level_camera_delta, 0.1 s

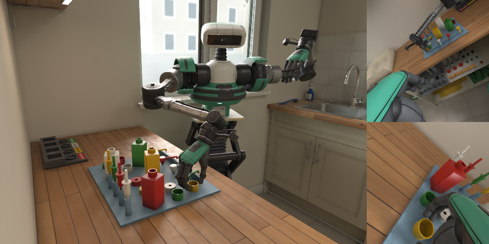R 35 406 736, 0 100 0, -82 0 -57, 47, tips 15 16 124, 24 78 125, 6 78 125, -10 40 66, -22 39 60. L 491 101 1143, 0 100 0, 75 0 66, 96, tips 15 12 123, 21 -106 124, 4 -106 125, -13 -107 122, -28 -104 102. Base. Camera 438, 0 26 97, 100 0 0

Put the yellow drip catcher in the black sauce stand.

R500500500500500500494t500505500i500495500m500495500r500500500l500500500 L500500500 B500500500
